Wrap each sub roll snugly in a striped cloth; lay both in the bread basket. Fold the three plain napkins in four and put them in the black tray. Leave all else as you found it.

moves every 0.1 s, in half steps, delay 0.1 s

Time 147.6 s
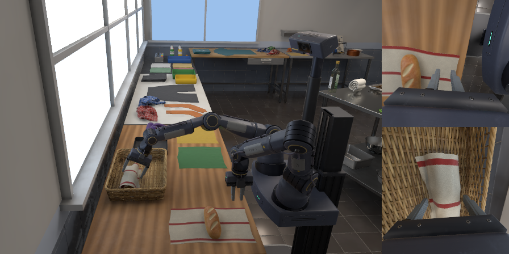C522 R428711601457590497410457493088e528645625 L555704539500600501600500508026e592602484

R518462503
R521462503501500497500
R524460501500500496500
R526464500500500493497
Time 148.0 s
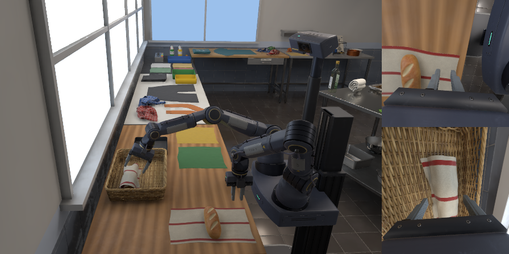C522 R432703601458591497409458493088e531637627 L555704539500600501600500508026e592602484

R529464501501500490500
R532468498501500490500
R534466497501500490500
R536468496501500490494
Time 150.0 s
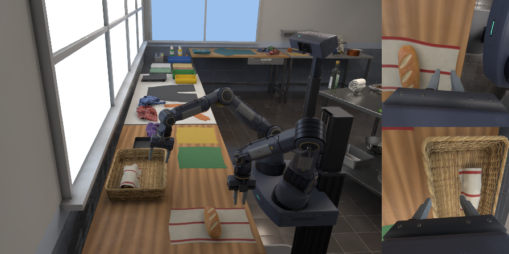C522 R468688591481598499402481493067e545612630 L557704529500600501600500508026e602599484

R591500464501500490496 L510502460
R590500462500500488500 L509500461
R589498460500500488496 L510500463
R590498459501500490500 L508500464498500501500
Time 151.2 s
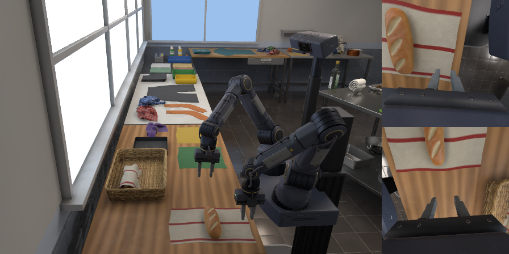C522 R524691561495600499400495493040e563597621 L561706508500600501600500508026e615593490

R585520444501498494495 L506504484
R580520447 L506504487
R578522448500500496495 L506506487
R577526453 L507506488
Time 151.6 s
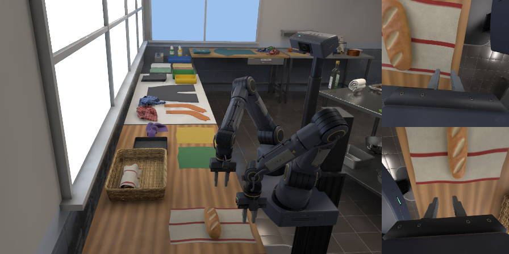C522 R541696549498600500400498492030e566597612 L562708504500600501600500508026e616594490

R571528459500500496496 L506508491
R564532466 L506512494
R558536472 L504516495
R548546479499500498500 L503520498498500501500
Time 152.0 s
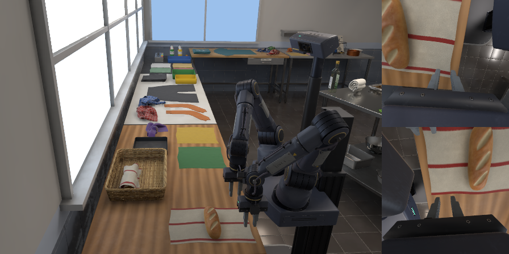C522 R556703541500600500400500492026e568599603 L563710502500600501600500508026e615595487

R538552485 L504522500
R526548493 L503518501
R518536495 L503514501
R509520499
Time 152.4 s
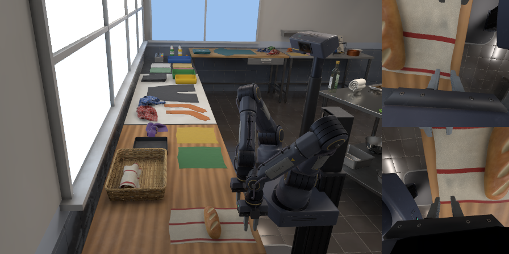C522 R561713538501600500400501492026e568602596 L563715502500600500600500508026e613598483

R504506502
hold
hold
R501502502 L501502502
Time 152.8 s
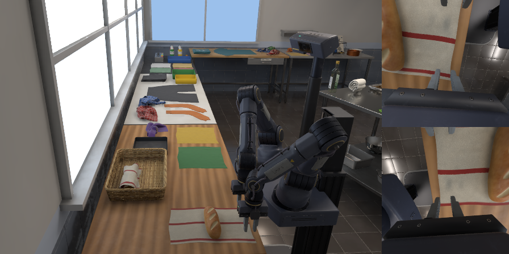C522 R562714538501600500400501492026e568603596 L564715502500600500600500508026e613598483

R501506502 L501506502
R501510502 L501510502
R503514501 L501512502
R503518501 L501516502
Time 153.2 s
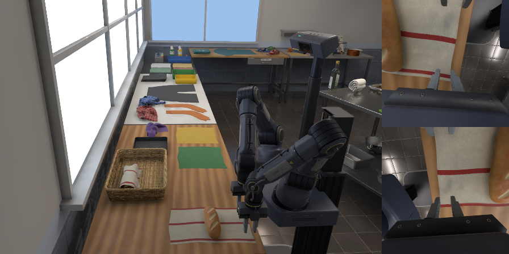C522 R562717538501600500400501492026e568604595 L563717502500600500600500508026e611600481

R501520502501500502500 L502518503
R501518502 L502516503
R501516502 L501514502
R501512502 L501510502
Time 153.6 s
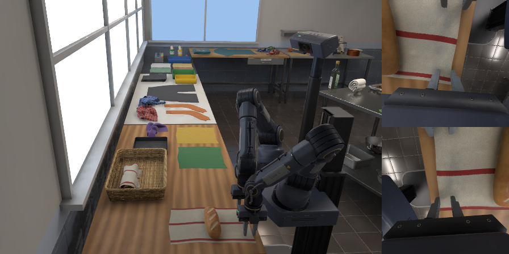C522 R562721538500600500400500492026e567606592 L563721502500600500600500508026e608603477

R501508502 L501506502
L501502502
R501500502
hold
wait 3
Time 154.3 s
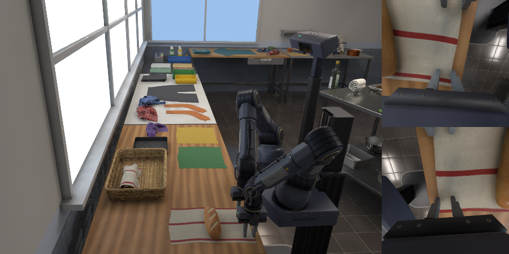C522 R562722538500600500400500492026e567606591 L563722502500600500600500508026e607604476

L499500503
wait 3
R501500502
R501502502
R501504502 L501502502
R501506502
R501506502500502500490 L501502502500500500490
R501504502
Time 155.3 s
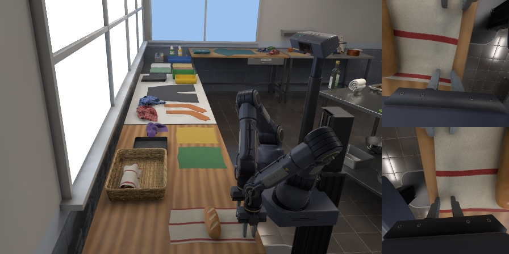C522 R562722538500600500400500492026e567606591 L563722502500600500600500508026e607604476

hold
hold
hold
hold
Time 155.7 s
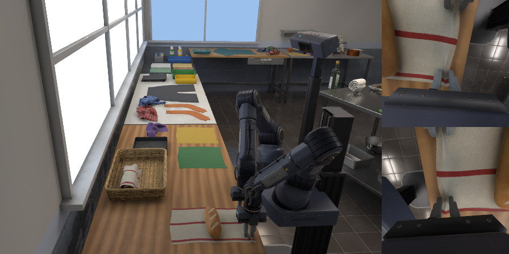C522 R562722538500600500400500493016e567606591 L563722502500600500600500508016e607604476

R502504503500500500492 L501502502500500500492
hold
hold
R502502503
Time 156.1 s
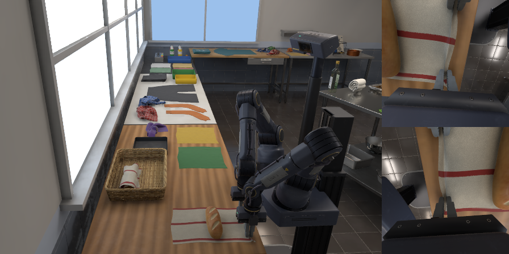C522 R562722538500600500400500493007e567606591 L563722502500600500600500508007e607604476

R502504503500500500495 L503502501500500500495
hold
L504502502
hold
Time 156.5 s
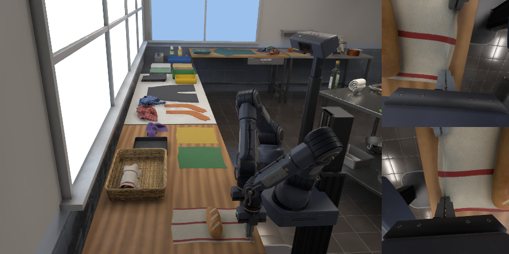C522 R562722538500600500400500493002e567606591 L563722502500600500600500508002e607604476

hold
hold
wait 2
R499498503 L501496502
R495490503 L499488503
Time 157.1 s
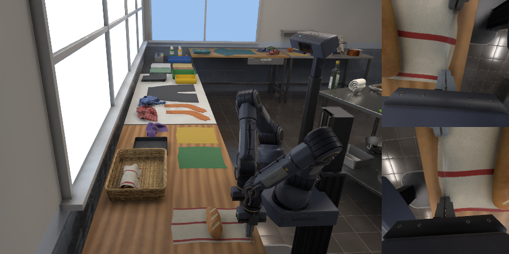C522 R562722538500600500400500493002e567606591 L563722502500600500600500508002e607604476

R490480504 L497476502
R488470503 L495468503
R487462501 L492460503
R487456501501498502500 L488456503
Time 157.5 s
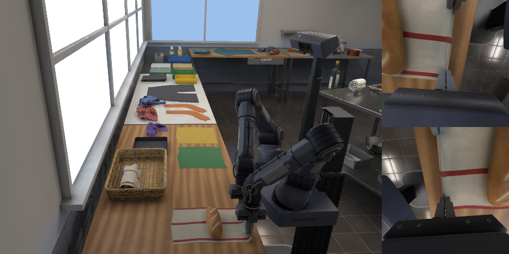C522 R559718538500600500400500493002e567604595 L562717502500600500600500508002e610600481

R487456501 L486458504
R487458501 L483458504
R481460500 L479460501
R475462502 L477462501
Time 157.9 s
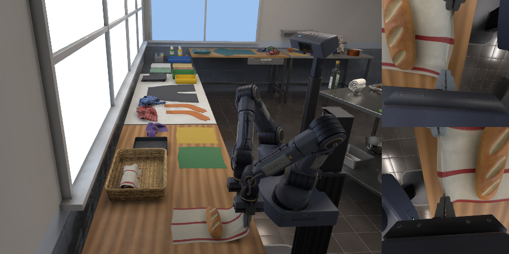C522 R556709538500600501400500492002e567602599 L558708503500600500600500508002e613596486

R469466500 L469466500
R468468499 L467470500
R467474500 L465474501
R462478500 L462478500
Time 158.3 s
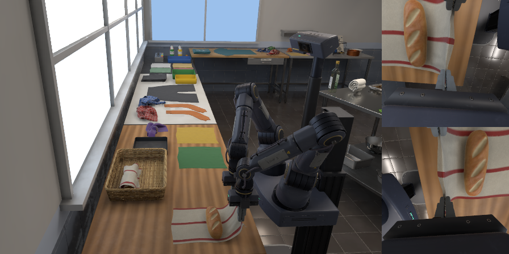C522 R549701537500600501400500492002e566601602 L552701502500600500600500508002e612596486

R460482500 L460482500
R460484500 L460484500e472524471
R458486501 L458488501e469526470
R457490499 L457492499e465526475
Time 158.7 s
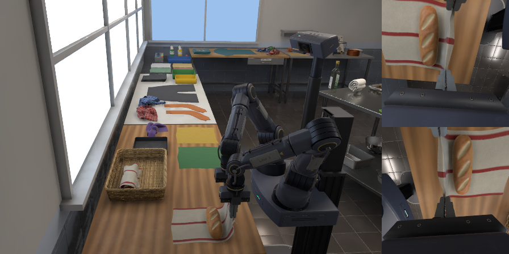C522 R540698537500600501400500492002e563603602 L543698502500600500600500508002e606601480

R455498500 L455496500e463528479
R457502499 L457502499
R457508499 L458508501
R457512499 L458512501
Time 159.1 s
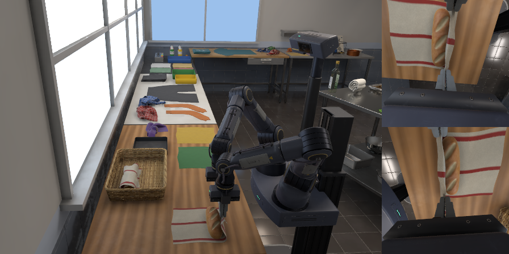C522 R531698536500600501400500492002e559607601 L533698501500600500600500508002e598607476

R458518501 L458516501
R461520501 L462520500
R467524500 L467524500
R472528501 L472530501
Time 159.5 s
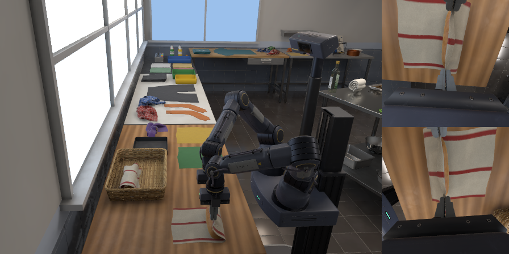C522 R521702536500600501400500492002e554612599 L524702501501600500600499508002e589613473

R475536502498500501500 L476534503
R482540502 L482538502
R491538501 L491538501
R498532501 L498532501
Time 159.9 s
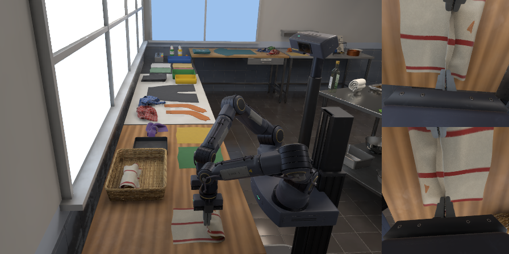C522 R517710536500600500400500492002e551617597 L519710501501600500600499508002e583618472

R502524503 L502524503e489518490
R502516503 L502516503
R501508502 L501508502
hold
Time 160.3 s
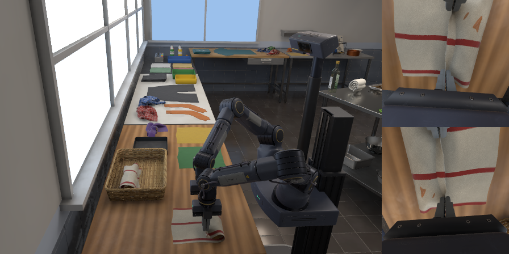C522 R516715536500600500400500492002e550619596 L519715501500600500600500508002e582621470

hold
hold
R499498503 L501498502
R497498502500500500510 L498498501500502500510
R497498502500500500508 L497498502500502500508
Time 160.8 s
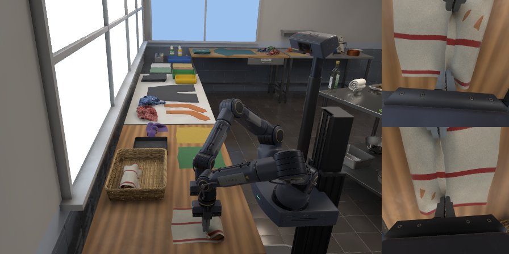C522 R516715536500600500400500492002e550619596 L519715501500600500600500507002e581621470

hold
L501498502
hold
hold
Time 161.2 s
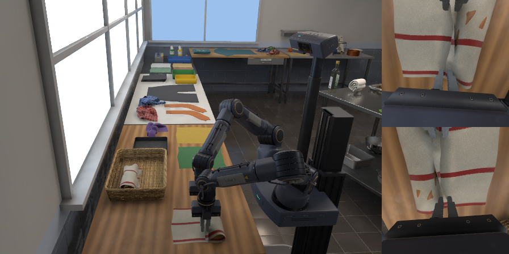C522 R516715536500600500400500492010e550619596 L518715501500600500600500507010e581621470

R501500502
R498506501 L498504501
R497512502 L497512502
R496516500 L496516500
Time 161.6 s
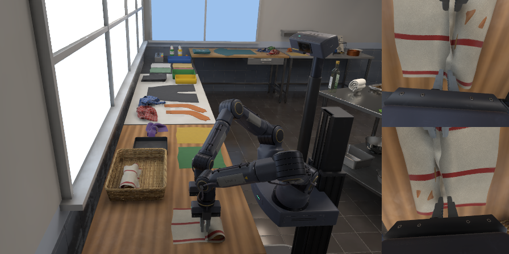C522 R515716536500600500400500492010e549620596 L518716501500600500600500507010e580622470

R496514500 L497514502
R497512502 L495512503
R495510503500500500504 L494510502498500501504
R491506501 L491504501
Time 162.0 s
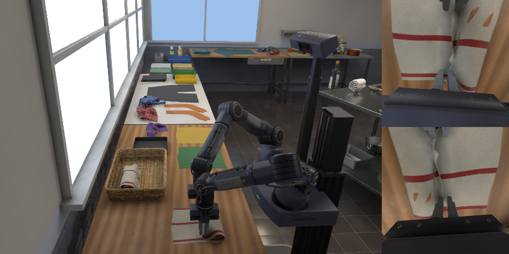C522 R514719536500600500400500492010e548622595 L516719501500600500600500507010e578624470

R488500500 L488500500
R487496501 L487496501
R484494501 L484494501
R489496502
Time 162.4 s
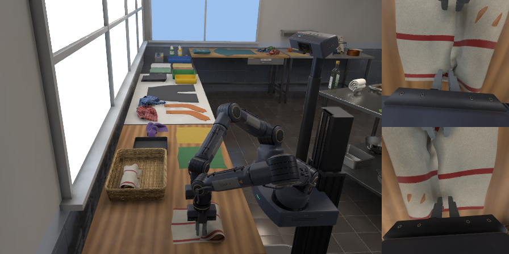C522 R510719535500600500400500492014e547624595 L513719501500600500600500507014e576625471

hold
L501498502
hold
R501498502
R496496500 L496496500
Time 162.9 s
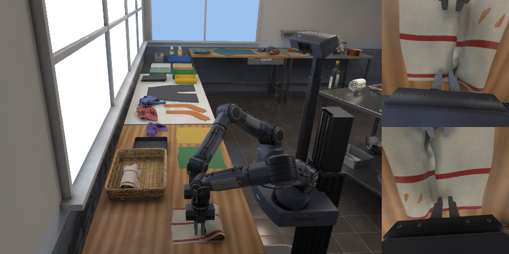C522 R510719535500600500400500492014e547624595 L512719500500600500600500507014e576625471

R488492500500500500505 L487492501500498500504
R478488502 L475488502
R468486502498502501510 L467486500500500500510
R462488500 L460488500
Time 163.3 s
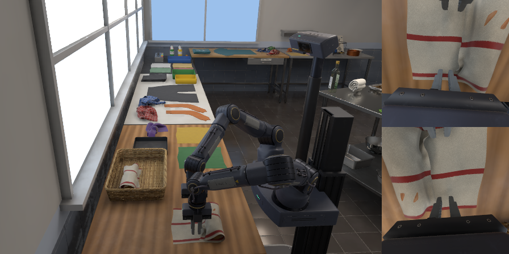C522 R505717535500600500400500492024e546626595 L507717500500600500600500507015e573627472

R460490500 L454490498500498500509
R458496501 L452496500e467532507
R456500502 L453500497500500500500e467534507
R458504501500500500500 L456504497
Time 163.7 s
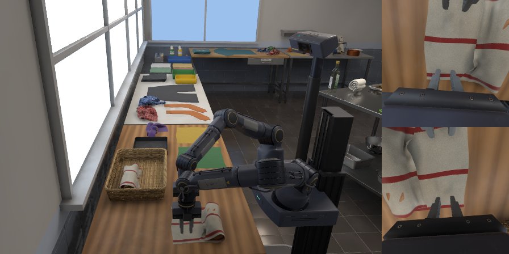C522 R496716535500600500400500493024e543633593 L497717499501600500600499508024e566632474

R464504499500500500503 L461504499
R474506500 L472504501
R484504501 L481504500
R492502503
